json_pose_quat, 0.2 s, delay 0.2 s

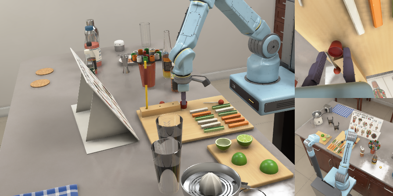R 530 220 53, 0 0 -100, 26 97 0, 37. Base. Camera 930 1490 714, -18 -89 -43, -97 23 -8
{"arm": {"position": [0.530, 0.220, 0.053], "rotation": [0.001, 0.130, 0.991, 0.002], "gripper": 0.037}, "base": [0.000, 0.000, 0.000]}

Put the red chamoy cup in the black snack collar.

{"arm": {"position": [0.529, 0.217, 0.041], "rotation": [0.002, 0.131, 0.991, 0.003], "gripper": 0.021}}
